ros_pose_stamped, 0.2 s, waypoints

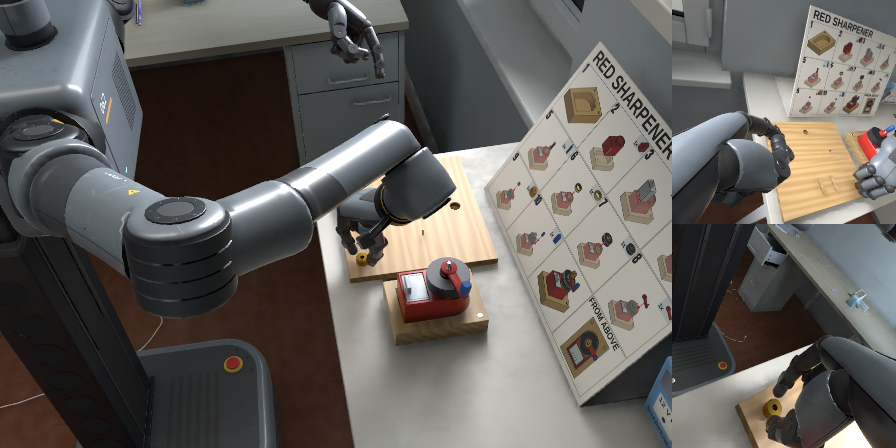R 461 -164 915, 0 0 -100, -51 86 0, 9, tips 17 28 123, 25 63 124, 6 44 74, -13 40 66. L 472 113 1066, -27 -77 -58, -93 7 35, 0, tips 35 -77 94, 29 -110 121, 6 -40 65, -13 -37 60. Base. Camera 389 -865 1690, 3 70 -71, 99 -12 -7
right_pose: {position: {x: 0.4607, y: -0.1635, z: 0.9152}, orientation: {x: 0.266, y: -0.964, z: 0.000, w: 0.001}}
right_gripper: {position: 0.0092}
right_thumb: {thumb_x: 0.0170, thumb_y: 0.0278, thumb_z: 0.1227}
right_index: {index_x: 0.0250, index_y: 0.0634, index_z: 0.1243}
right_middle: {middle_x: 0.0056, middle_y: 0.0437, middle_z: 0.0743}
right_ring: {ring_x: -0.0131, ring_y: 0.0401, ring_z: 0.0660}
left_pose: {position: {x: 0.4719, y: 0.1129, z: 1.0662}, orientation: {x: 0.660, y: -0.595, z: 0.177, w: 0.424}}
left_gripper: {position: 0.0000}
left_thumb: {thumb_x: 0.0355, thumb_y: -0.0775, thumb_z: 0.0943}
left_index: {index_x: 0.0295, index_y: -0.1096, index_z: 0.1209}
left_middle: {middle_x: 0.0056, middle_y: -0.0399, middle_z: 0.0647}
left_ring: {ring_x: -0.0130, ring_y: -0.0374, ring_z: 0.0597}
base: {forward: 0.0000, left: 0.0000, turn_left: 0.000}

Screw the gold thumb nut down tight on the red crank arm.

right_pose: {position: {x: 0.4608, y: -0.1635, z: 0.9091}, orientation: {x: 0.265, y: -0.964, z: 0.000, w: 0.000}}
right_gripper: {position: 0.0130}
right_thumb: {thumb_x: 0.0171, thumb_y: 0.0255, thumb_z: 0.1230}
right_index: {index_x: 0.0251, index_y: 0.0665, index_z: 0.1245}
right_middle: {middle_x: 0.0056, middle_y: 0.0437, middle_z: 0.0754}
right_ring: {ring_x: -0.0131, ring_y: 0.0401, ring_z: 0.0661}
left_pose: {position: {x: 0.4716, y: 0.1127, z: 1.0664}, orientation: {x: 0.660, y: -0.595, z: 0.177, w: 0.424}}
left_thumb: {thumb_x: 0.0355, thumb_y: -0.0774, thumb_z: 0.0943}
left_index: {index_x: 0.0295, index_y: -0.1094, index_z: 0.1214}
left_middle: {middle_x: 0.0056, middle_y: -0.0399, middle_z: 0.0646}
left_ring: {ring_x: -0.0128, ring_y: -0.0375, ring_z: 0.0596}
